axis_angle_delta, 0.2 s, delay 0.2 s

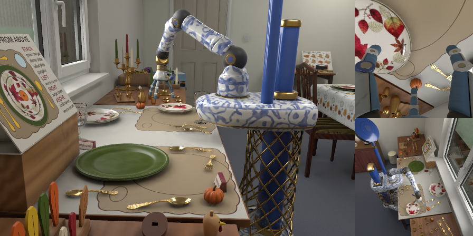R 422 -401 107, 6 6 -100, 96 28 7, 142, tips 0 -82 147, 70 41 147, -71 41 147. Base. Camera 318 1464 457, 0 -97 -25, -100 0 2

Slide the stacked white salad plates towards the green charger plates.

position: -7.7 -7.0 -1.4; rotation: 0.32 0.09 -0.94 8.2; thumb: 0.0 0.1 0.0; index: 0.0 0.0 0.0; middle: 0.1 0.0 0.0
base: 0.0 0.0 0.0
